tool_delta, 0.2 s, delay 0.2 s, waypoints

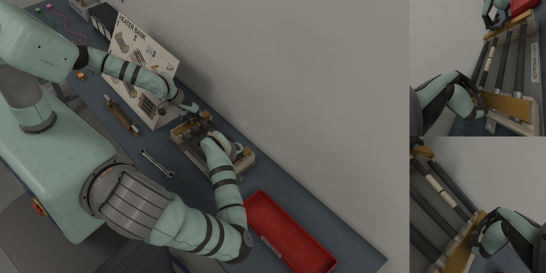R 85 953 681, 0 100 0, 75 0 66, 4, tips 14 28 90, 15 51 91, 6 37 62. L -61 952 862, 0 100 0, -100 0 -3, 4, tips 14 -27 90, 15 -52 92, 5 -36 62. Base. Camera 1011, -1 77 64, 100 1 0

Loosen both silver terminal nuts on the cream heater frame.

R500500500500500482496t501505497i501493496m500500497 L501501501500500484496t501495497i502509495m500500498 B500500500
